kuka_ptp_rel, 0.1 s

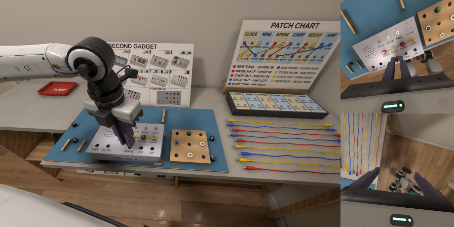R joints 164 79 -128 117 -62 115 -70, 300 -386 254, 0 0 -100, -94 -33 0, 128. L joints 103 61 -93 132 -79 92 -110, 330 224 105, 0 0 -100, -2 -100 0, 16. Torso joints 305. Base. Camera 148 24 457, 68 21 -70, 30 -95 0

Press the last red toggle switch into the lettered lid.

L: PTP_REL {A1 -0.49, A2 0.00, A3 -0.23, A4 0.09, A5 -0.63, A6 -0.34, A7 0.05}
L: GRIP(0.4)
